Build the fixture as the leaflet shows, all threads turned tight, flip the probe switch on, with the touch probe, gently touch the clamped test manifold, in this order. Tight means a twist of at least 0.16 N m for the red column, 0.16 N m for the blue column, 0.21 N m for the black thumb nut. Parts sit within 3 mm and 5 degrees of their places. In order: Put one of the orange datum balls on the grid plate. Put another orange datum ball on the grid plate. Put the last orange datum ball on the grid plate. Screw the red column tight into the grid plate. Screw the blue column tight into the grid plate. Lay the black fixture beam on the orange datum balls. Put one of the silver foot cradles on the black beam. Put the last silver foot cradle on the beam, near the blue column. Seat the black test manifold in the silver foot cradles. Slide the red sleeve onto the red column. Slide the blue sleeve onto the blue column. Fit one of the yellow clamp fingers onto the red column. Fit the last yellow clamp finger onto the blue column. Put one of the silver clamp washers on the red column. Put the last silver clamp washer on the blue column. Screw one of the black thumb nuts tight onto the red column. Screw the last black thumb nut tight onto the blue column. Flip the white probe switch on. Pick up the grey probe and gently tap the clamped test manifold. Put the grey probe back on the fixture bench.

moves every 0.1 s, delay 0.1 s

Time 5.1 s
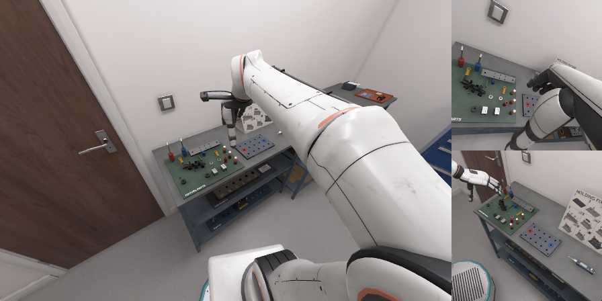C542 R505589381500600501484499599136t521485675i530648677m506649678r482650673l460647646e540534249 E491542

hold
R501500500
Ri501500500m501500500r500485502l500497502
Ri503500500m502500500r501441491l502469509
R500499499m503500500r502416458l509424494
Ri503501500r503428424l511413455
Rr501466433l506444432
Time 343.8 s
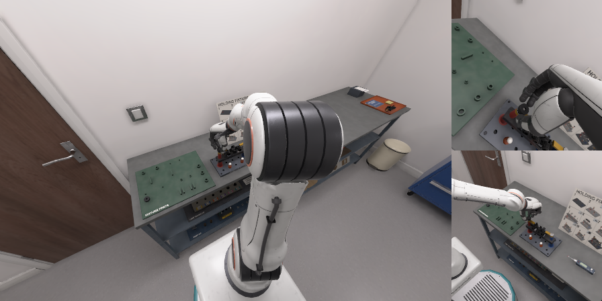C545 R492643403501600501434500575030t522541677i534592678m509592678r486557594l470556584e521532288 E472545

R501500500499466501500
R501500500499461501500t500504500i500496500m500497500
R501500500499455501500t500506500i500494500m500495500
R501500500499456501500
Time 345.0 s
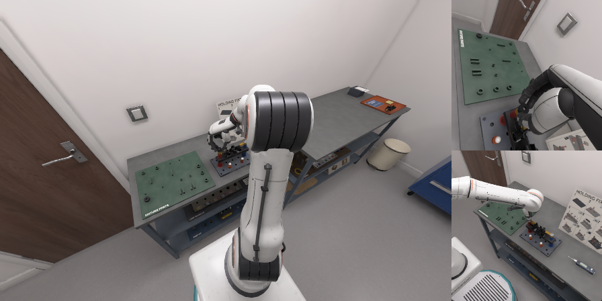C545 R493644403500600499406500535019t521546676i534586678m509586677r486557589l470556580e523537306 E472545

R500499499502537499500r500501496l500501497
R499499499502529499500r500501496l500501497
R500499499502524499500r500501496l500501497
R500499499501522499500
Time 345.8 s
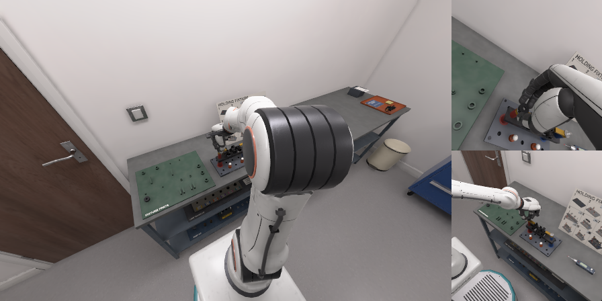C545 R493643403500600499462500593019t522546677i534586678m509587677r486558581l469559573e521532284 E472545

R500499499500515500500
R500499500500514500500
R500499500500514499500r499502499
R499499499500515499500
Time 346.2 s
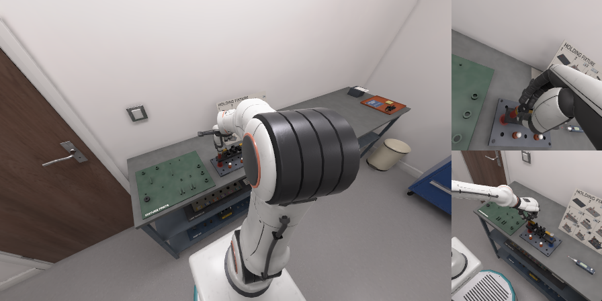C545 R493643403499600500486500599019t521546677i534586678m509587677r486560580l469560572e521531281 E472545

R500499500500517499500
R500499500500517499500
R500499500500517499500
R500499500500518499500
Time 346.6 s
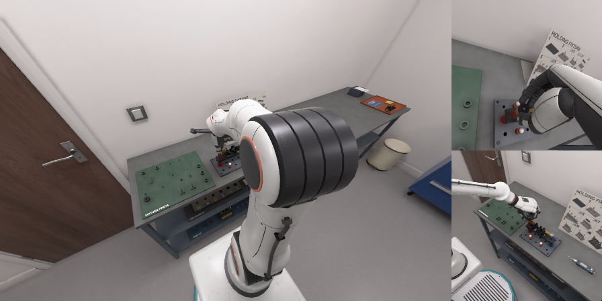C545 R492643403500600500512500599019t521546677i534586678m509587677r485561579l469560572e520532281 E472545

R500499500500518499500
R500499500500523499500
R501499500499535499500
R501499500499544499500
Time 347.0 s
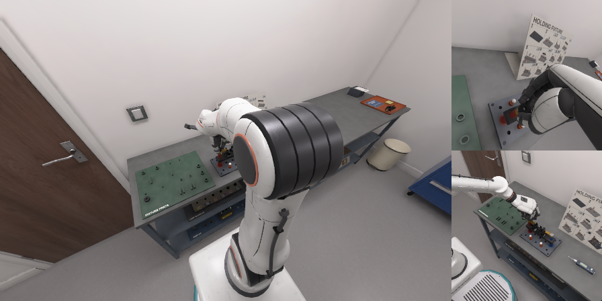C545 R492643403499600500542500591019t521546677i534586678m509587677r485561579l469560572e518532284 E472545

R501499500499547499500
R501499500499549499500
R501499500499550499500
R501499500498551499500
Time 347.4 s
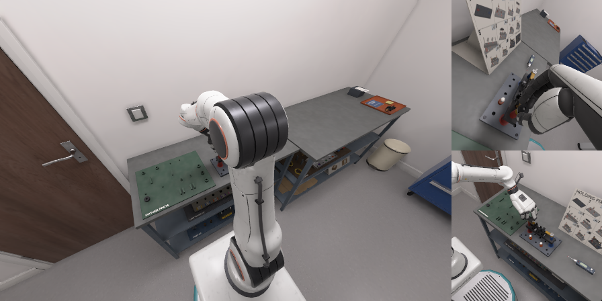C545 R492643403499600502592500540019t522546677i534586678m509586677r485561579l469560572e510535298 E472545

R502499500498551499500
R502499500498551499500
R502499499498551500500
R502499499499552501500t504516496
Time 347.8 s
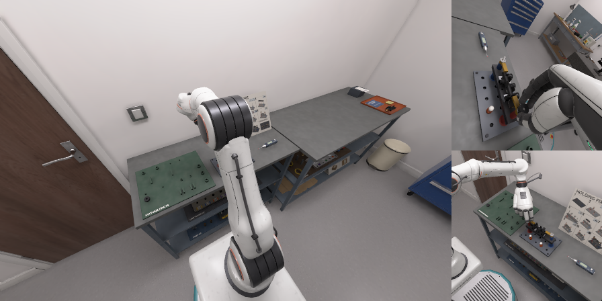C545 R493643403501600501589500455019t521546677i534586678m509586677r485561579l469560572e501548322 E472545

R502499499499551501500
R502499499499552501500
R502499498499551501500
R502499498499546502500
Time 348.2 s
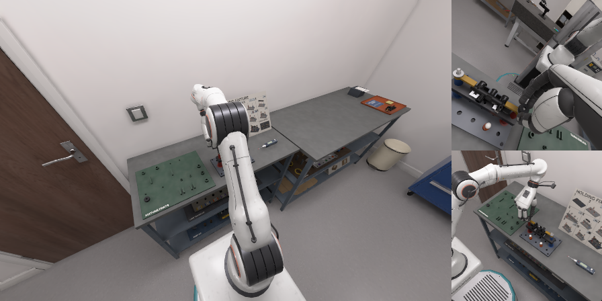C545 R493644403502600501532500405019t521546677i533586678m509586677r485561579l469560572e504557335 E472545

R502499499499527502500
R501498498499509502500
hold
hold
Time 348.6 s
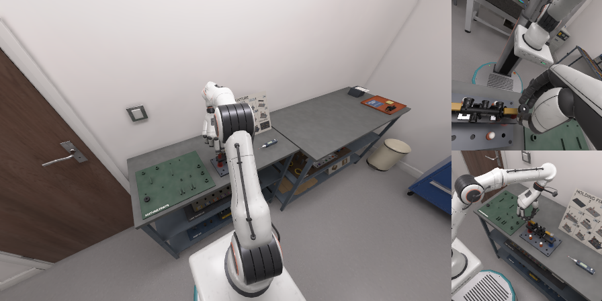C545 R493644403501600500508500400019t521546677i533586678m509586677r485561579l469560572e507559337 E472545

R501499498500501501500t503511497i499495499m500496499
R501499498500502501500t501503500i500499500m500499500
Rt500499500i500501500m500501500
R501499498499498501500t500499500i500502500m500502500
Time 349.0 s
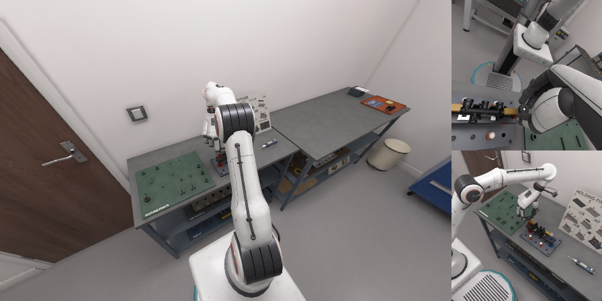C545 R493644403501600500507500400021t521545677i534586678m509587678r485561579l469560572e508558337 E472545

R501499499499480501500t501499500i500502500m500502500
R500499499500460501500t501499500i500503500m500503500
R498499498500450500500t501497500i500504500m500504500
R498499498500448500500t500496499
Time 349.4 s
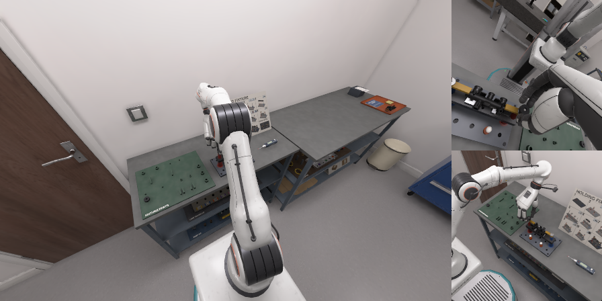C545 R493644403500600500545501411026t522542677i534589678m509590677r485561579l469560572e504557335 E472545

R499499498500448500500m500500499
R499499498500449499500t500499500m500499500r500498505l501498504
R499499498500449499500t500501500r501498505l500499505
R499499499500449500500m500501501r501497510l500497508
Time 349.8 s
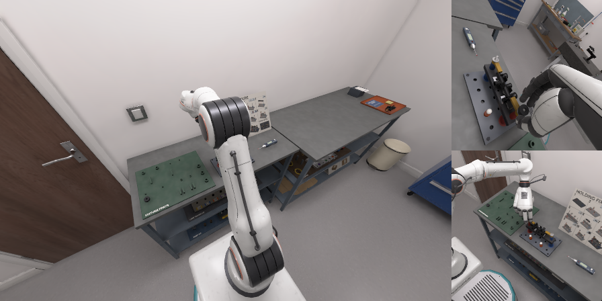C545 R493644403500600500595500469031t521539677i534592678m509591677r486560582l469559574e501548322 E472545

R500498498500449500500r501499506l500499503
R500498497500449500500r499500505l502497505
R500499497501451501500r499500503l502498504
R500500498501452501500r499499504
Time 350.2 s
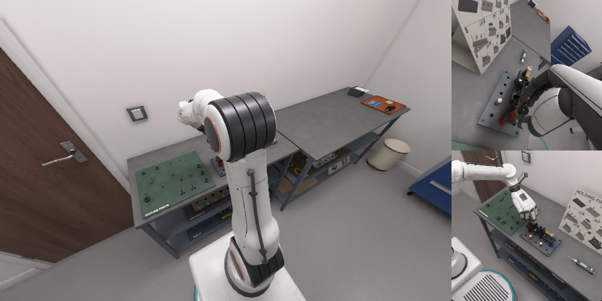C545 R493643403500600499585500553030t521540677i534592678m509592678r486558590l470555582e510535299 E472545

R500499498501452501500r500500503l500500503
R500499498501453501500r500499502
R501498497501462501500
R501498498501474502500
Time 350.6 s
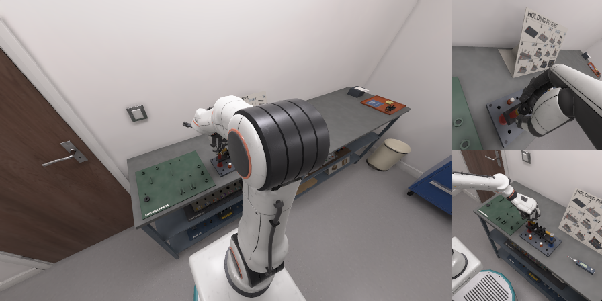C545 R492644403501600499538500592030t521540677i534592678m509592678r486557594l470555584e517532287 E472545

R501499499501480502500
R501499499501481501500
R501499499501482501500
R501499500500483501500
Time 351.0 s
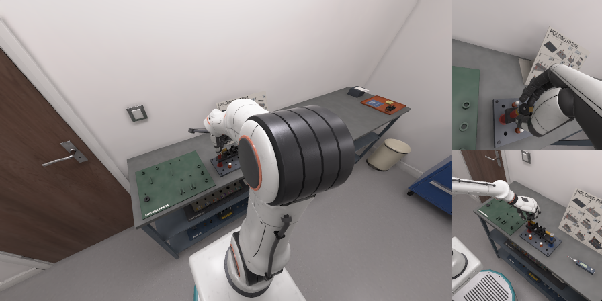C545 R492644403501600500506500600030t521540677i534592678m509592678r486557594l469555584e520532282 E472545

R502499500500484501500
R502499500500485501500
R501499500500486502500
R501499500500485502500
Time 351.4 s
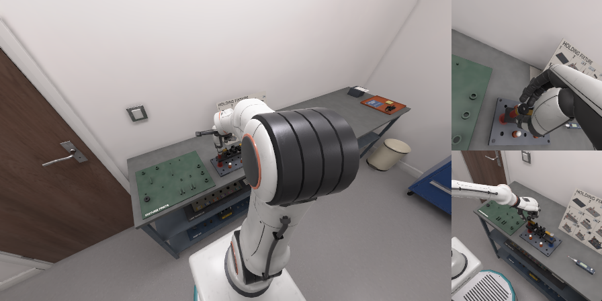C545 R492644403501600500479501598030t521540677i534592678m509592678r486557594l470555584e521532282 E472545

R501500500500485501500
R501499500500486501500
R500499499500484501500
R501500499500481501500
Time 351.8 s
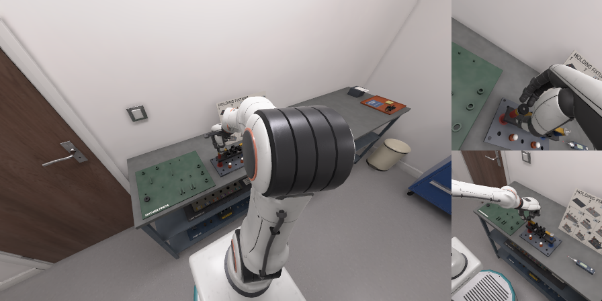C545 R493643403501600500460501592030t521540677i534592678m509592678r486557594l469555584e521532283 E472545

R500500500500480501500
R500499501500480502500
R500499500500479502500
R500499500499474501500
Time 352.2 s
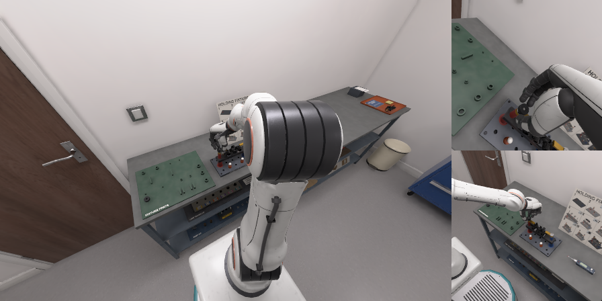C545 R492644403500600501434500575030t521540677i534592678m509592678r486557594l470555584e521532288 E472545

R501499500499467501500
R501500500499461501500t500504500i500496500m500497500
R500500500499455501500t500505500i500494500m500495500
R500500500498455501500t500505500i500494500m500495500
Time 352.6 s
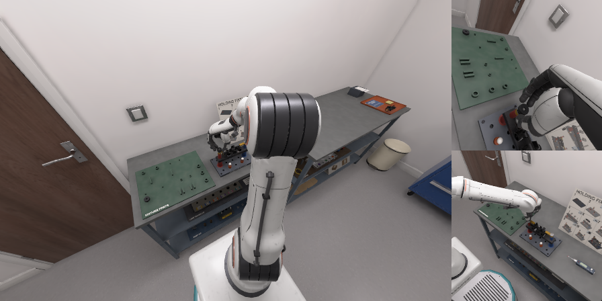C545 R493643403501600501405500530027t522542677i534590678m509591678r486557594l470555584e522535301 E472545

R501500500498473501500t499500500i500494500m500495500
R501500500498490501500t499500500i500499500m500495500
Rm500495500
R501500499499504500500t500507499i499496499m500499499
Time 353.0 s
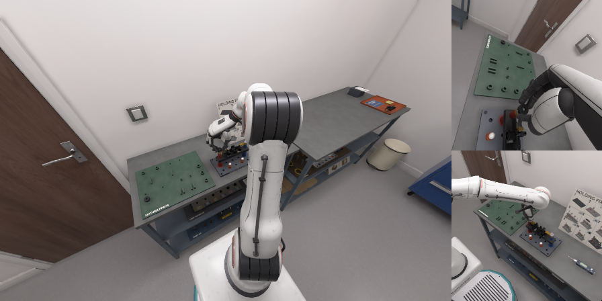C545 R493644403500600501400500496022t521542677i534586679m509585678r486557594l470555584e523540313 E472545

R501500499500523500500t501513497i499493498m500497498r500501496l501501497
R500500498500540500500t502517495i499490497m500494496r500500496l501501496
R500499498500544500500r500500496
R500499498501543499500r500500496l501501496
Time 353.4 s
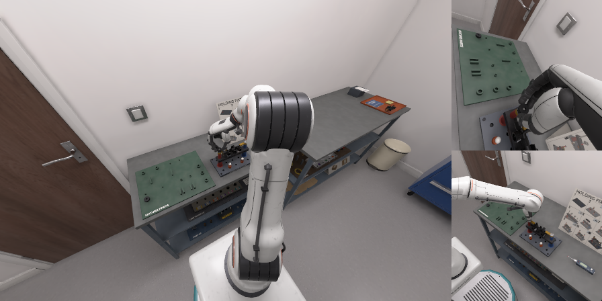C545 R493644403500600499406500535019t520545677i534585678m509585678r486557590l470556581e523537306 E472545

R500499498501537499500r500500496
R500499498502529500500r500501496l501501497
R500499499502524500500t504515496r500501496l500501497
R500499498501522499500
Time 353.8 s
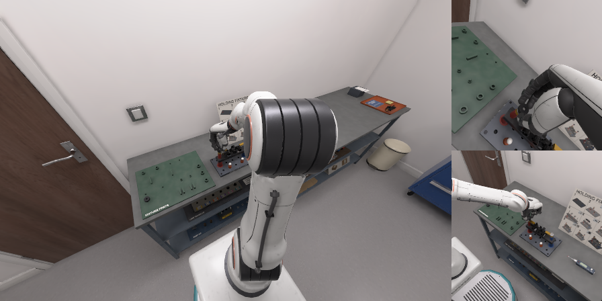C545 R493644403499600499436500577019t520545676i535585678m509586677r486558586l470557577e521533291 E472545

R500499498501522499500r500501496l500501497
R500499499501519499500
R500499499501516499500r500501497l500501497
R500499499500515499500
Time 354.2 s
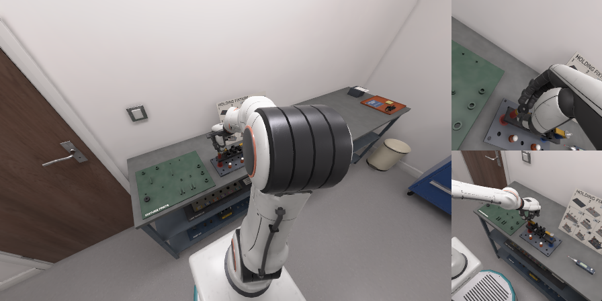C545 R493644403499600500465500593019t521545676i535585678m509585677r486559581l469559574e521532283 E472545

R499499499500515499500r499502498
R499499499500515499500
R499499498501515499500
R499499498500515500500
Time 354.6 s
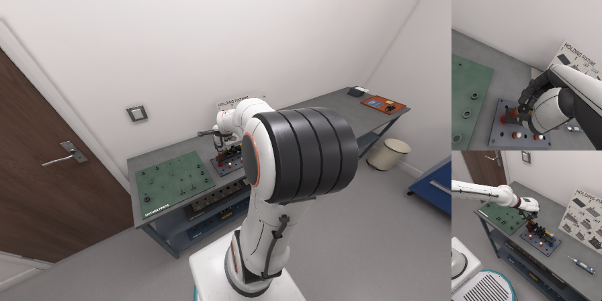C545 R493644403500600500484500599019t521545676i535585678m509586677r486560580l469559572e521532282 E472545

R499499499500516500500
R499499499500517499500t505515496r500501499
R499499499500518499500
R500499499500518499500
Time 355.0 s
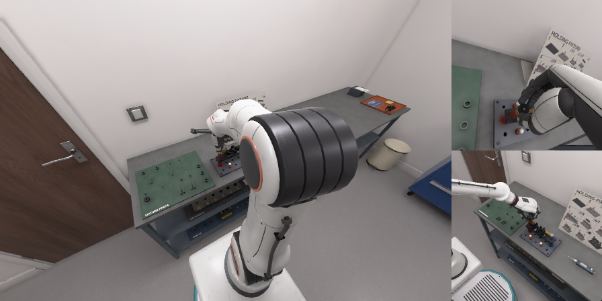C545 R493644403499600500513500599019t521545676i535585678m509586677r486561579l469559572e520532282 E472545

R500499499500517499500
R499499499499523499500
R499499499499535499500
R500499500500544499500
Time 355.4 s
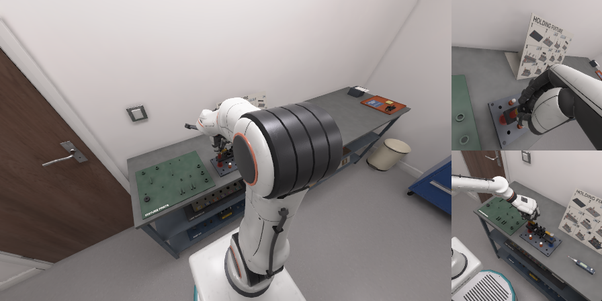C545 R493644403499600500542500591019t522545676i535585678m509586677r486561579l469559572e518532284 E472545

R500499500500547499500
R500499500499548499500
R500499500498550499500
R500499500498551499500
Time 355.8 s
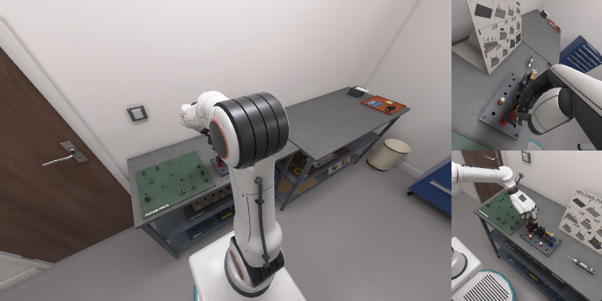C545 R493644403499600501591500541019t522545677i535585678m509585677r486561579l469559572e510535298 E472545

R500499500499551499500
R501499500499551499500
R501499500498552500500
R501499500499551501500
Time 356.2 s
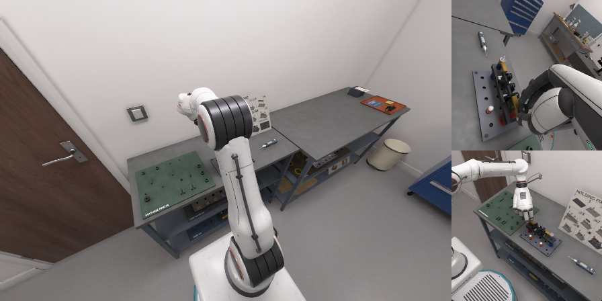C545 R493644403501600501589500455019t522545677i535585678m509585677r486561579l469559572e501548322 E472545

R502499500499551501500
R502499500499551501500
R502499500499551501500
R502499499500546501500
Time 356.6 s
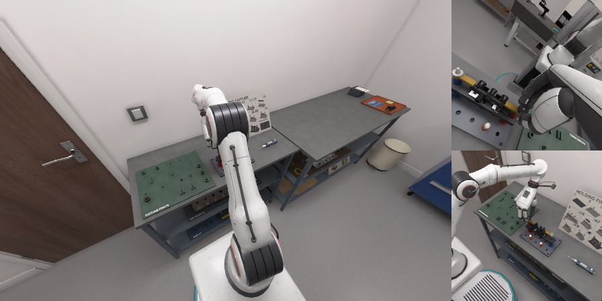C545 R493644403501600500541500409019t522545677i535585678m509585677r486561579l469559572e503556333 E472545

R502498499500528501500
Rt505515496i497490497m499494498
hold
hold
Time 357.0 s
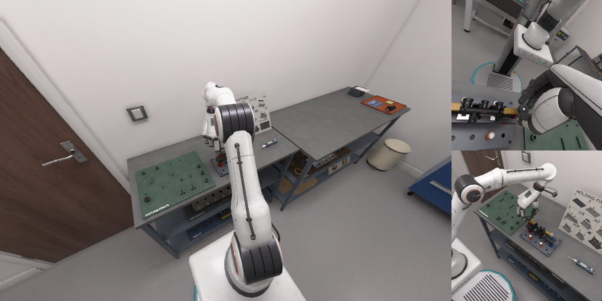C545 R493644403501600500508500400019t522545677i534585678m508585677r486561579l469559572e507558337 E472545

R501498499500501501500t503511497i499493498m500496499
Rt501503499i500498499m500499499
R502499499500501500500t500499500i500501500m500501500
R501499499500498500500t500499500m500502500
